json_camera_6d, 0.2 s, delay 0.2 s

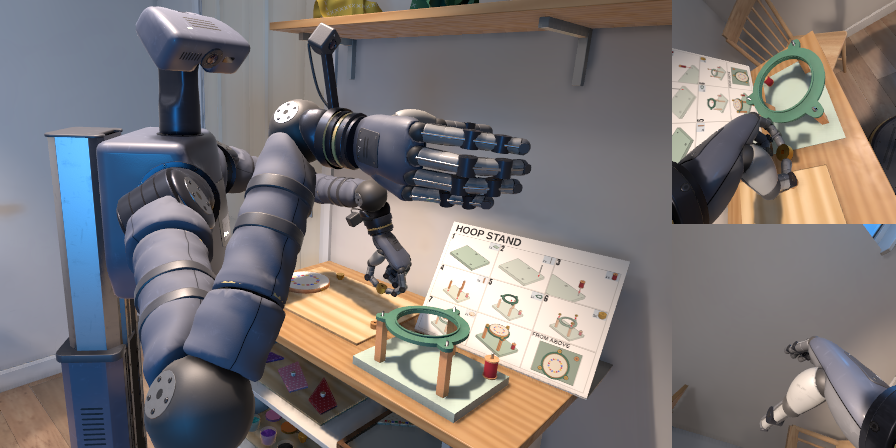R 150 -77 477, 100 4 -2, -3 33 -94, 96, tips 15 -12 123, 21 106 124, 4 106 125, -13 107 122, -28 104 102. L 105 154 1169, -27 87 41, -82 -43 37, 10, tips 18 -29 107, 18 -63 108, 7 -44 63, -10 -42 56, -22 -41 51. Base. Camera 600, 4 -96 -26
{"right": {"position": [0.150, -0.077, 0.477], "rotation": [0.035, -0.944, -0.328, -0.035, 0.327, -0.945], "gripper": 0.096, "thumb": [0.015, -0.012, 0.123], "index": [0.021, 0.106, 0.124], "middle": [0.004, 0.106, 0.125], "ring": [-0.013, 0.107, 0.122], "little": [-0.028, 0.104, 0.102]}, "left": {"position": [0.105, 0.154, 1.169], "rotation": [-0.498, 0.234, -0.835, -0.824, -0.428, 0.372], "gripper": 0.010, "thumb": [0.018, -0.029, 0.107], "index": [0.018, -0.063, 0.108], "middle": [0.007, -0.044, 0.063], "ring": [-0.010, -0.042, 0.056], "little": [-0.022, -0.041, 0.051]}, "base": [0.000, 0.000, 0.000]}

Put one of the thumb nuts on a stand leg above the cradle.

{"right": {"position": [0.150, -0.077, 0.477], "rotation": [0.035, -0.944, -0.328, -0.034, 0.326, -0.945], "gripper": 0.096, "thumb": [0.015, -0.012, 0.123], "index": [0.021, 0.106, 0.124], "middle": [0.004, 0.106, 0.125], "ring": [-0.013, 0.107, 0.122], "little": [-0.028, 0.104, 0.102]}, "left": {"position": [0.101, 0.159, 1.096], "rotation": [-0.243, 0.270, -0.932, -0.965, -0.163, 0.205], "gripper": 0.000, "thumb": [0.018, -0.035, 0.104], "index": [0.020, -0.054, 0.104], "middle": [0.007, -0.044, 0.063], "ring": [-0.011, -0.042, 0.056], "little": [-0.021, -0.041, 0.051]}, "base": [0.000, 0.000, 0.000]}
